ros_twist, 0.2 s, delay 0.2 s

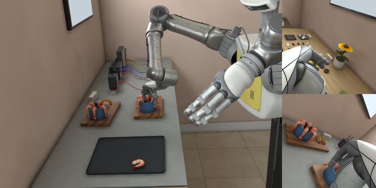R 477 -352 147, 6 -28 -96, 50 -82 27, 38, tips 12 13 134, 16 88 136, 7 47 80, -11 43 71. L 461 414 446, 65 -39 -65, -49 -87 3, 104, tips 9 10 133, 25 -112 135, 6 -113 135, -11 -113 131. Camera 675 1113 756, -10 -93 -36, -99 13 -7

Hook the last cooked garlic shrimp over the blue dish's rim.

right_twist: {linear: {x: 0.065, y: 0.214, z: -0.019}, angular: {x: 0.55, y: -0.85, z: -0.04}}
right_gripper: {position: 0.038}
right_thumb: {thumb_x: 0.000, thumb_y: 0.000, thumb_z: 0.000}
right_index: {index_x: 0.000, index_y: 0.000, index_z: 0.000}
right_middle: {middle_x: 0.000, middle_y: 0.000, middle_z: 0.000}
right_ring: {ring_x: 0.000, ring_y: 0.000, ring_z: 0.000}
left_twist: {linear: {x: 0.000, y: 0.000, z: 0.000}, angular: {x: 0.00, y: 0.00, z: 0.00}}
left_gripper: {position: 0.104}
left_thumb: {thumb_x: 0.000, thumb_y: 0.000, thumb_z: 0.000}
left_index: {index_x: 0.000, index_y: 0.000, index_z: 0.000}
left_middle: {middle_x: 0.000, middle_y: 0.000, middle_z: 0.000}
left_ring: {ring_x: 0.000, ring_y: 0.000, ring_z: 0.000}
